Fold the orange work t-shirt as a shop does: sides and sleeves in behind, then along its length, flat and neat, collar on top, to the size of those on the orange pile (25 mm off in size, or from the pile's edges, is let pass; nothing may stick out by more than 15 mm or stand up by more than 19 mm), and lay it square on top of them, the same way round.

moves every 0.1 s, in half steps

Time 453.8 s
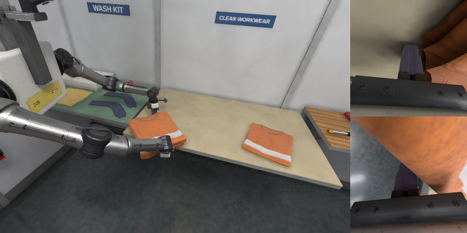C534 R496689431501585553501447585000e432614370 L469688525505599488535487407000e387635544

hold
R496502511501502502500 L497502495
L491502495497498499500
R496502511501502502500 L487500495497496499500
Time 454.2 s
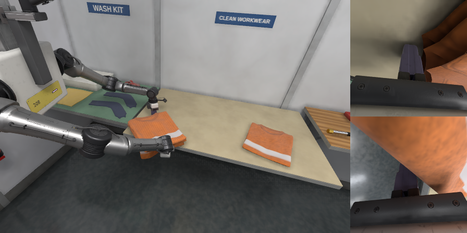C534 R497689431501585552502448585000e432614370 L468688525505599487537486408000e386635545

R496502511500502500500 L482500495499496498500
R497500512500502500500 L481502493500496500500
R497500512 L479502492498496501500
R497502512501502502500 L477500493498494501500
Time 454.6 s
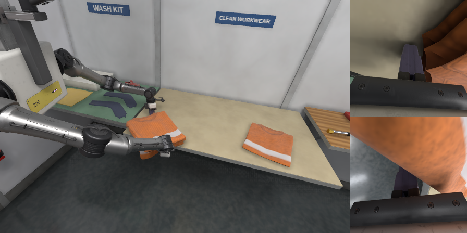C534 R497689432502585552503448585000e432613371 L464688524506599488540486409000e382636546

R495502513503504501500 L476500491498492501500
R495500513 L475502489498492501500
R497500512500502500500 L473502488498494501500
R496502515500502500500 L473500490497494499500
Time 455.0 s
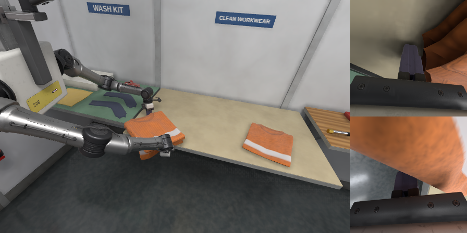C534 R497688432503585552505448585000e432613371 L459688523506599488546486412000e377636548

R496502515500504500500 L473500490499492498500
R496502515 L473502490500492500500
R495502513503502501500 L474502488498492501500
R495502513503502501500 L474500488498492501500
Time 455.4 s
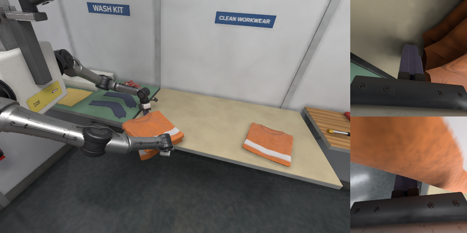C534 R497688434504585552507448585000e432613372 L453688522507599489552486416000e372636550

R495502513501504502500 L474500488498494501500
R495502513 L477500488498494501500
R495502513 L480502489497494499500
R497502512502502499500 L482500489497494499500
